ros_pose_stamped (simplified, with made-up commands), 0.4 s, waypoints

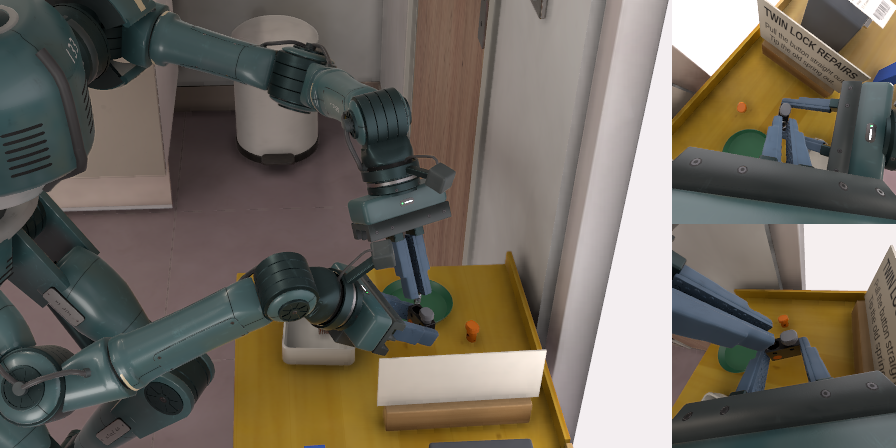R 648 -12 58, 52 63 -58, 78 -63 0, 41. L 640 3 102, 40 -31 -86, -60 -80 1, 7. Base. Camera 954 -911 920, -33 73 -60, 91 42 1
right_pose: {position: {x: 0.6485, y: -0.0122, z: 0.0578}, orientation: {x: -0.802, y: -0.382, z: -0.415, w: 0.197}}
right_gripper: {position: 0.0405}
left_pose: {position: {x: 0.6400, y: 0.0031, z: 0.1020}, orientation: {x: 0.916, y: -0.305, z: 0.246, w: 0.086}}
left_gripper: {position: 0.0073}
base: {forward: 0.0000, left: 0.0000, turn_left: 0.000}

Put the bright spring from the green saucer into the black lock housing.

right_pose: {position: {x: 0.6483, y: -0.0123, z: 0.0581}, orientation: {x: -0.801, y: -0.382, z: -0.416, w: 0.197}}
right_gripper: {position: 0.0311}
left_pose: {position: {x: 0.6410, y: 0.0035, z: 0.0880}, orientation: {x: 0.915, y: -0.310, z: 0.245, w: 0.087}}
left_gripper: {position: 0.0143}
base: {forward: 0.0000, left: -0.0001, turn_left: 0.000}
